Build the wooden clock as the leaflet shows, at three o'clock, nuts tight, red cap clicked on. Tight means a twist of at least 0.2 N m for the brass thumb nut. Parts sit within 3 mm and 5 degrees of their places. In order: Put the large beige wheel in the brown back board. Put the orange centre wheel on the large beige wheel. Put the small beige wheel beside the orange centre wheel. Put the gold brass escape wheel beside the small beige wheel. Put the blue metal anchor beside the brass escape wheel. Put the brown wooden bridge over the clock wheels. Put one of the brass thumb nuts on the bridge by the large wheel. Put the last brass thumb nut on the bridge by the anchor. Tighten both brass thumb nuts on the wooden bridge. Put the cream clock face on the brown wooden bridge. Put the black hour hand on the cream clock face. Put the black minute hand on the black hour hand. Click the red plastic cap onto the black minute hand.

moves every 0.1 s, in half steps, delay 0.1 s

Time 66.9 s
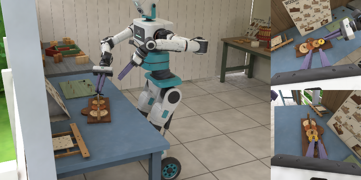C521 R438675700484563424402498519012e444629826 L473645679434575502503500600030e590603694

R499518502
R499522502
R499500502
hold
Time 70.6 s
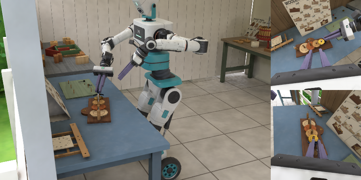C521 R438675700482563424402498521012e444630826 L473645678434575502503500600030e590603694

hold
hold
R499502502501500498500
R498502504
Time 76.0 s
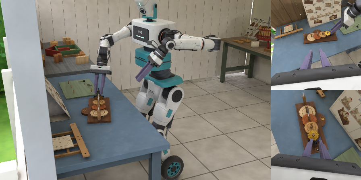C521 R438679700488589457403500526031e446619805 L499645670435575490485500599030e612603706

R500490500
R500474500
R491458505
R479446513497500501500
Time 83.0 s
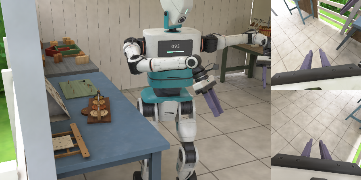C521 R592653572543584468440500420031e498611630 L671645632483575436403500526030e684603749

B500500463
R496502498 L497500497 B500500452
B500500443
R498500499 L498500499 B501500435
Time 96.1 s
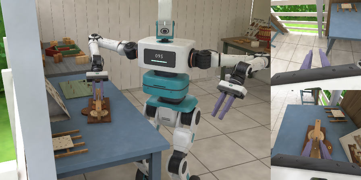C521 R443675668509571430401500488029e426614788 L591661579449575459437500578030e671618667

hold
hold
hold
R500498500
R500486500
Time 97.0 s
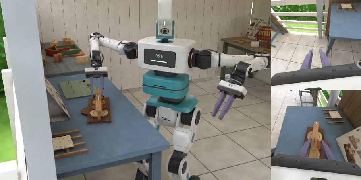C521 R439665671505572430400500493044e430610793 L591661579449575459437500578030e671618667

R429478570498524499500
R421496577500528500500e577468564
R420504579500528500500
R420510579500526500500
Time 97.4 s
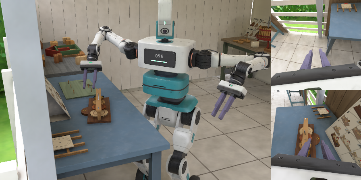C521 R423663687492571430401500512044e447603806 L591661579448575459437500578030e671618667

R421512582500526500500
R420512581502528501500
R421512582502528501500
R421512582502528501500e538504518
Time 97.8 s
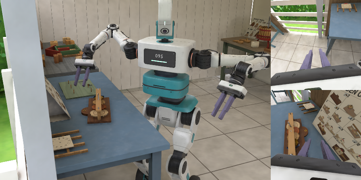C521 R405666705478571433405500532044e458601813 L591661579449575459437500578030e671618667

R421512582500528500500
R421512582500528500500
R421512582502528501500
R421512582502528501500
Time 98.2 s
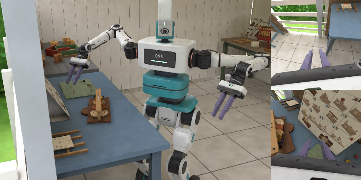C521 R388668723464571439414500551044e464602815 L591661579449575459437500578030e671619667

R421512583502528501500
R421512583500528500500e499508502
R423512582500528500500e494508499
R423512582502528501500e488504497
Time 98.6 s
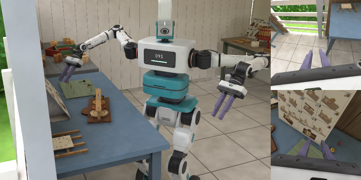C521 R371671741453571448426501567044e464604816 L591661579449575459437500578030e671619667

R423512582502528501500
R422512584502528501500
R422512584502528501500
R422510584501528503500
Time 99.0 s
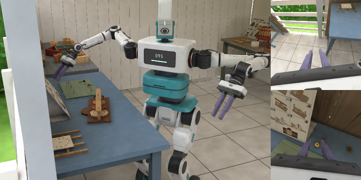C521 R354673759443571459441500581044e459605814 L591661579449575459437500578030e671618667

R424512585499528502500
R425512583500528500500e465514485
R425512583502528501500e462514482
R427512580502528501500e459514478
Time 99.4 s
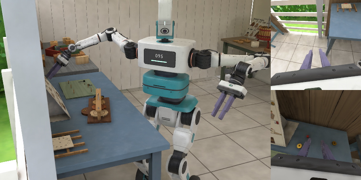C521 R337676777436571471459500591044e452609811 L591661579449575459437500578030e671618667

R432514577502526501500
R440516568502524501500
R450516557502520501500
R463518541501514503500
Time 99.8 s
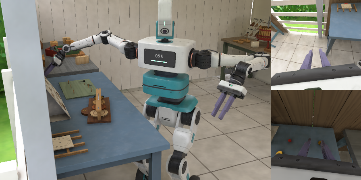C521 R324679792432572483475500597044e443613806 L591661579449575459437500578030e671618667

R476518525499510502500
R488512512
hold
hold
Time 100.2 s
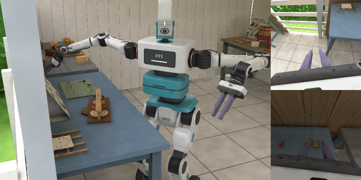C521 R321682796431571485479500598044e440615804 L591661579449575459437500578030e671618667

hold
R496514498
R494526499
R490532498
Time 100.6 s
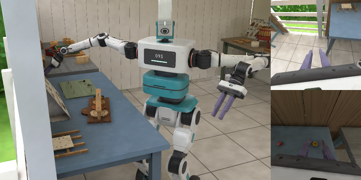C521 R320685795431571485479500598044e439617803 L591661579449575459437500578030e671618667

R492530499502500501500
R494526498
R496520500
R497510501
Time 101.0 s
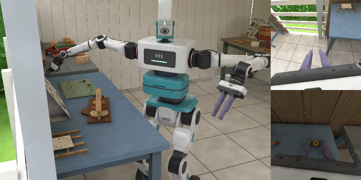C521 R319691795431571486479500598044e437620801 L591661579449575459437500578030e671618667

hold
hold
hold
R498500499501500498460
R500500500500500500460
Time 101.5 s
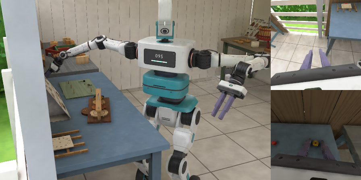C521 R319691795431571486479500598044e437620801 L591661579449575459437500578030e671618667

R500500500500500500460
hold
R498500499500500500472
hold
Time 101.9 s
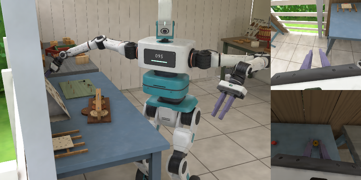C521 R319691795431571486479499598024e437620801 L591661579449575459437500578030e671618667

R500490500
R501474498
R503452497
R505428493
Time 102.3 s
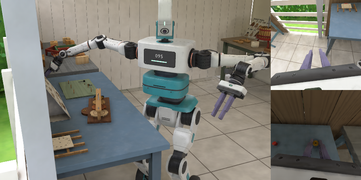C521 R319687795431571486479499598024e438617802 L591661579449575459437500578030e671618667

R505434493500498500500e515476511
R502466494e510494507
hold
R500500500
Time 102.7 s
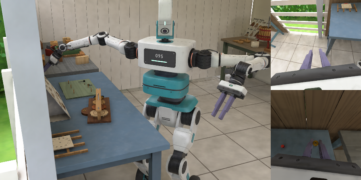C521 R320677794431571486479499598024e440613803 L591661579449575459437500578030e671618667

hold
R500500500
Re503516503
Re506528507
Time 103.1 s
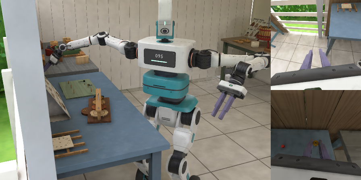C521 R320677794431571485479499598024e440615804 L591661579449575459437500578030e671618667

Re504526506
Re502526505
hold
hold
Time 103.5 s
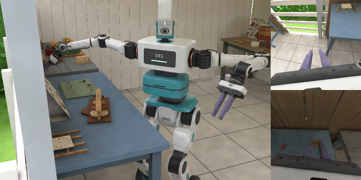C521 R320677794431571485479499598024e441620805 L591661579449575459437500578030e671618667

hold
hold
R513462480500498500500
R527426457500494500500e524476519
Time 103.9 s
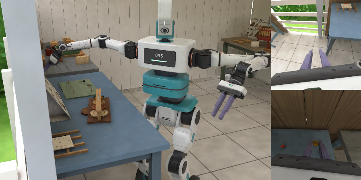C521 R320674792431571485478499598024e442618806 L591661579449575459437500578030e671618667

R542426438500492500500
R548448423498490499500
R554472414498488499500
R558486410498486499500
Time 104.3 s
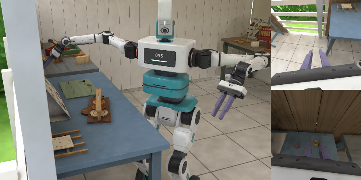C521 R331662777432571481472499596024e449612810 L591661579449575459437500578030e671618667

R559496408498486499500
R559500408498486499500e517490507
R559504408500486500500e513494506
R560502406500486500500e507496503
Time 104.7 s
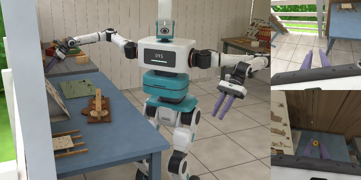C521 R344661757434571474462499593024e453609812 L591661579449575459437500578030e671618667

R559502408498488499500
R559504408499488497500
R559502408501486498500
R559502408500486500500
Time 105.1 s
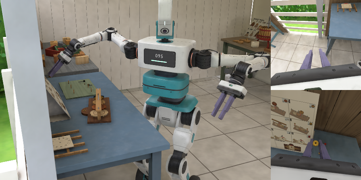C521 R357662737437571468454499589024e452607811 L591661579449575459437500578030e671618667

R561502409498486499500
R563502409498486499500e477512488
R564502412500486500500
R564502412500486500500
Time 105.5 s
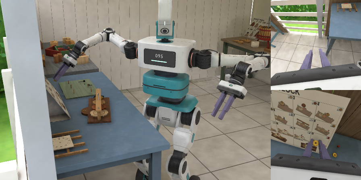C521 R371662717441571462445499584024e447609808 L591661579449575459437500578030e671618667

R566502413498488499500
R568502414498488499500
R569502416500486500500
R569502416500486500500
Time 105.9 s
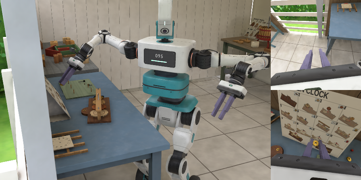C521 R385662698445571456437500578024e438611802 L591661579449575459437500578030e671618667

R570502417501486498500
R572502418500486500500
R574502419498486499500
R574502419498486499500
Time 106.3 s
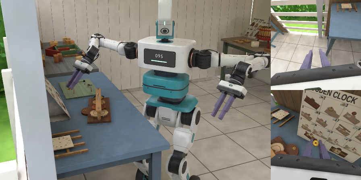C521 R401663680450571451430500571024e426616788 L591661579449575459437500578030e671618667

R573502420500486500500
R575502421500486500500
R575502421500486500500
R575502421500486500500e470528387
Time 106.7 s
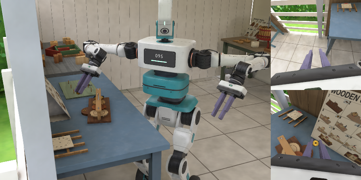C521 R418663663455571446423500564024e416625767 L591661579449575459437500578030e671618667

R573502420498486499500e481524387
R573500422498486499500
R570504428500486500500
R566504433500488500500
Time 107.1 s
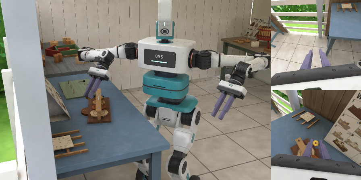C521 R433664646461571441417500555024e413630743 L591661579449575459437500578030e671619667

R558508440498490499500
R550510450498490499500
R535514463500492500500
R524514475
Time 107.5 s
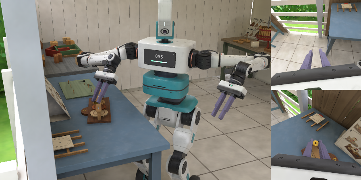C521 R444666635465571439413500550024e415634728 L591661579449575459437500578030e671619667

R512510488
R503504497
R500500500500498500500
hold
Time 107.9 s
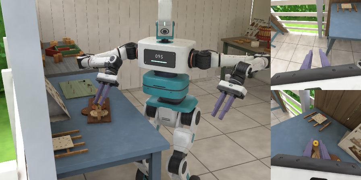C521 R446667634465571439413500549024e416634726 L591661579449575459437500578030e671619667

R500500500
hold
R499504502
R499510502
R499512502497500501500
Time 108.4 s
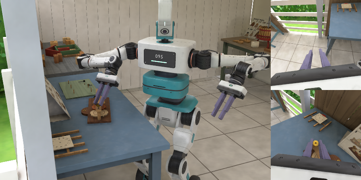C521 R446668634466571439413500549024e416635727 L591661579449575459437500578030e671619667

R500510500
R500510500
R498512499
R498510499
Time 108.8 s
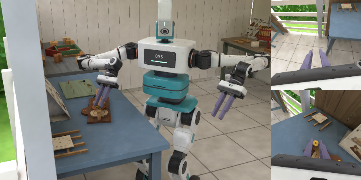C521 R446670634465570438413500549024e416636728 L591661579449575459437500578030e671619667

R500508500
hold
hold
R500500500500500500500
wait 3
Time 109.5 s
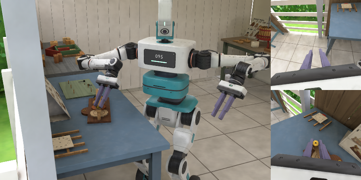C521 R446670634465570437413500549024e416636728 L591661579449575459437500578030e671619667

R500500500500500500520
hold
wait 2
R500498500
R497488501503500499500
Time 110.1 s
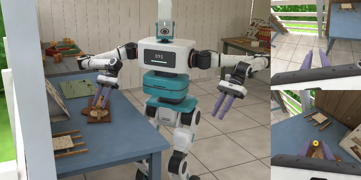C521 R446670634465570437413500549044e416636728 L591661579449575459437500578030e671619667

R495474507
R480468526506494501500
R462468549511488500500
R450478566513484499500
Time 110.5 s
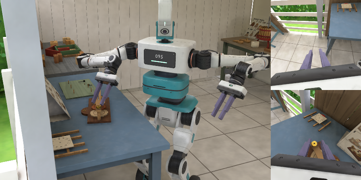C521 R443665638467572439411498546044e414632735 L591661579448575459437500578030e671619667

R444486574513484499500
R440492579515482500500
R438496582518480499500
R438498584518480499500
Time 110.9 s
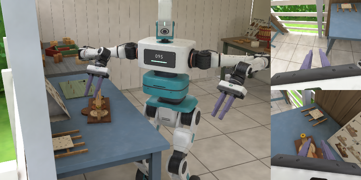C521 R430662654475579444406494533044e414625761 L591661579448575459438500578030e671619667

R437500586518482499500
R435500585517482501500
R435500585517480501500
R435498585518480499500
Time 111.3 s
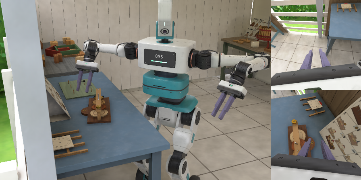C521 R418662671482585450403491521044e420621777 L591661579448575459437500578030e671619667

R435498585518480499500
R437498586517480501500
R437498586519480502500e517500527
R434498587519480502500
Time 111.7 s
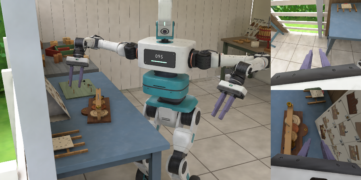C521 R402661692490591460401490503044e428617790 L591661579448575459437500578030e671619667

R434500587519480502500
R434500587519480502500
R435498585517480501500
R434498587517480501500
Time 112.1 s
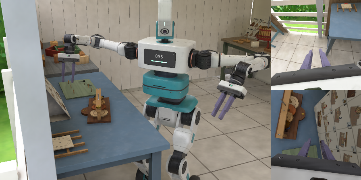C521 R388661711495595471401491486044e429616792 L591661579449575459437500578030e671619667

R434498587519480502500
R434498587519482502500
R433498584519482502500
R435504585519480502500
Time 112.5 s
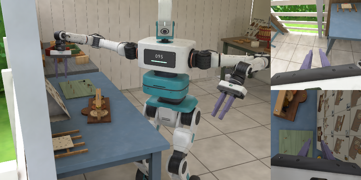C521 R373660730499598482405493471044e427616790 L591661579449575459437500578030e671619667

R437512582519480502500
R442524575517484501500
R447538567516486503500
R456552553514488504500
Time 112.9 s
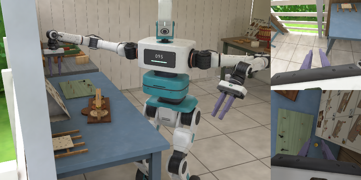C521 R362663745501600492409498459044e424617786 L591661579449575459437500578030e671619667

R466562540510490502500
R477568527508494501500
R487564516
R495552507
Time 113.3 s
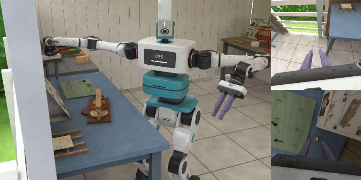C521 R354678755501600500412501452044e423618783 L591661579449575459437500578030e671619667

R497538501
R498520499
R500506500500498500500
hold
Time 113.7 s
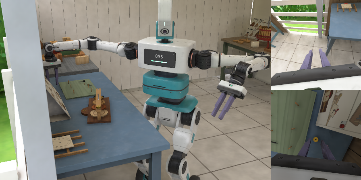C521 R354684755500600500412500452044e423618784 L591661579449575459437500578030e671619667

hold
R500512500
R500526500499500502500
R500534500
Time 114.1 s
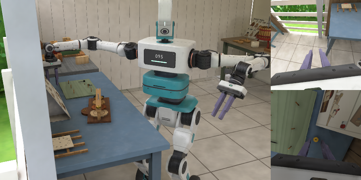C521 R354686755500600500413500451044e423618784 L591661579449575459437500578030e671619667

R500532500
R501526498
R501520498
R500510500
